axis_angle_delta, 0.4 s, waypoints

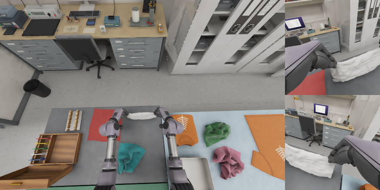R 445 -111 923, 17 47 -87, 98 -1 18, 0, tips 15 42 126, 21 50 126, 5 52 125, -12 43 56, -28 40 51. L 446 111 923, 16 -47 -87, -98 1 -18, 0, tips 13 -41 126, 20 -48 125, 5 -50 126, -12 -43 56, -28 -40 51. Base. Camera 220 -2 1777, 41 -1 -91, -3 -100 0

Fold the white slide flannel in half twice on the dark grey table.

right position: -2.3 0.0 -2.3; rotation: -0.33 -0.91 -0.25 1.3; thumb: 0.2 1.6 -0.5; index: 0.0 -0.6 -0.2; middle: 0.0 -0.6 -0.2; ring: 0.0 -0.1 0.0; little: 0.0 -0.1 0.1
left position: -2.3 0.0 -2.3; rotation: 0.10 -0.96 0.26 1.5; thumb: 0.4 -1.8 -0.6; index: 0.0 0.6 -0.2; middle: 0.0 0.7 -0.3; ring: 0.0 0.0 0.0; little: 0.0 0.0 0.0
base: 0.0 0.0 0.0
